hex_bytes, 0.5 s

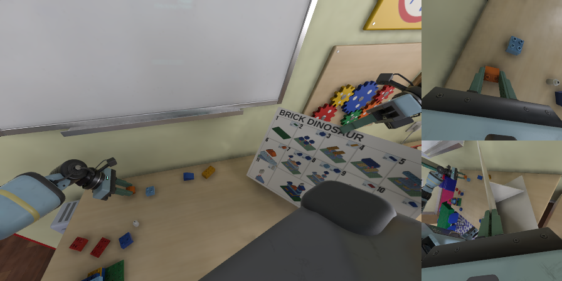R 400 245 340, -72 68 10, 56 49 67, 3. L -348 543 319, 48 85 23, 44 0 -90, 31. Base. Camera 565, 0 65 76, 100 0 0

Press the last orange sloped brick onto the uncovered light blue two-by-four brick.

800800800800800800FFF79E88F659800800800FFF800800800
